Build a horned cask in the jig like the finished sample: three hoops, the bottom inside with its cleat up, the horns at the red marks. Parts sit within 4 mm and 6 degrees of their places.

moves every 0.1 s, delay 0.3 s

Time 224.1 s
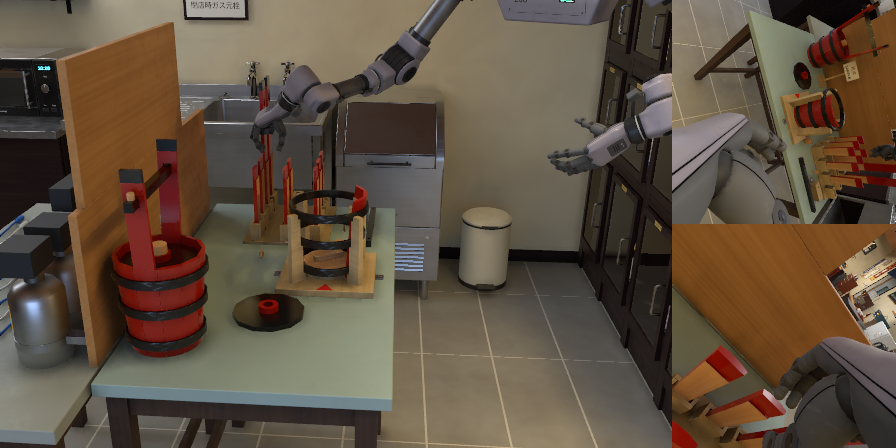C521 R451639741503597526400501508032t515523624i523570625m505570625r489540566l473538559e544584770 L636610658440508580556433549096t515512623i526395624m505394625r484394622l460398603e742576685

hold
hold
R500509500t500501500i500498500m500499500
R500518500t500504500i500495500m500496500
R501520500
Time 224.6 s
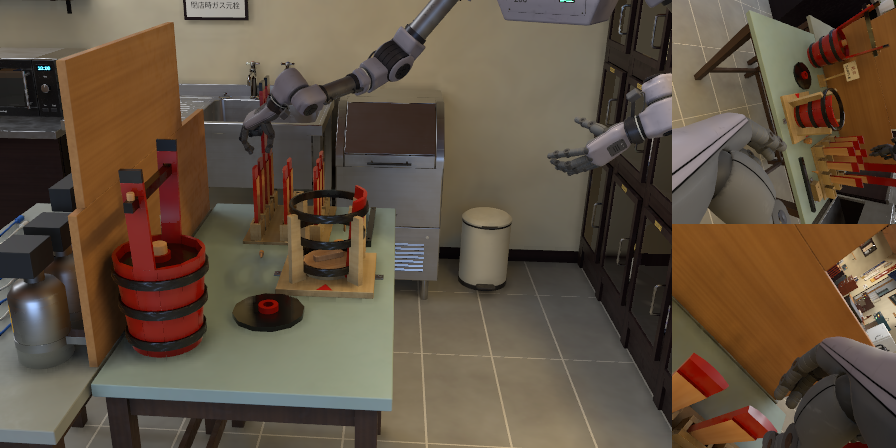C521 R444641745502597526400500507032t515523624i523570625m505570625r489540566l473538559e540582768 L636610658440508580556433549096t515512623i526395624m505394625r484394622l460398603e742576685

R500517500t500504500i500495500m500496500
R500510500t500503500i500495500m500496500
R500503500t500503500i500495500m500496500
Rt500503500i499495500m500496500
Rt500503500i499495500m500496500
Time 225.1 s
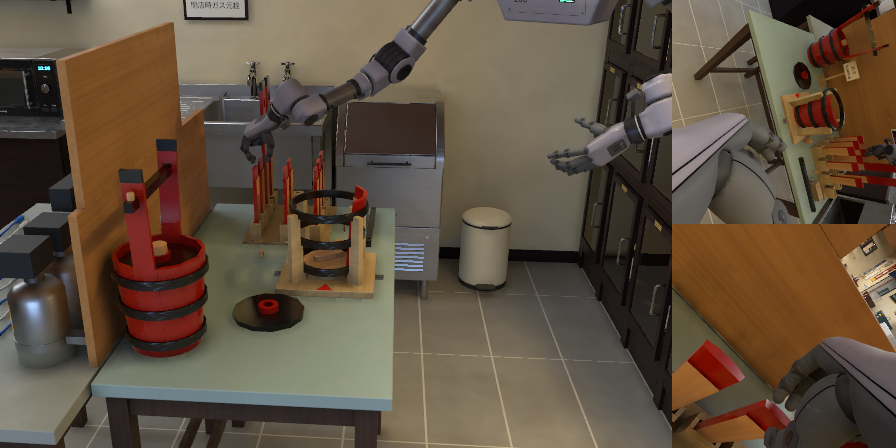C521 R444649745502597526400500507023t515527624i522565625m505566625r489540566l473538559e540583764 L636610658440508580556433549096t515512623i526395624m505394625r484394622l460398603e742576685

Rt500503501i499494500m500496501
Rt500503500i499494499m500496500
Rt500504500i499494500m500495500
Rt500506500i500495500m500494500
Rt500501500i500500499m500495500
